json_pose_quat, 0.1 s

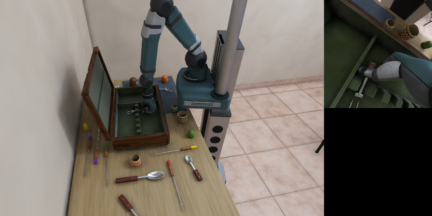R 342 113 40, 60 0 -80, -80 1 -60, 0, tips 63 31 117, 20 43 117, 5 40 64. Base. Camera 164 1047 842, 6 -78 -63, -100 -7 0
{"arm": {"position": [0.342, 0.113, 0.040], "rotation": [0.224, -0.668, 0.673, -0.226], "gripper": 0.000, "thumb": [0.063, 0.031, 0.117], "index": [0.020, 0.043, 0.117], "middle": [0.005, 0.040, 0.064]}, "base": [0.000, 0.000, 0.000]}

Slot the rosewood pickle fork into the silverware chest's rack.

{"arm": {"position": [0.338, 0.122, 0.078], "rotation": [0.223, -0.662, 0.678, -0.228], "thumb": [0.077, 0.034, 0.108], "middle": [0.005, 0.040, 0.063]}}
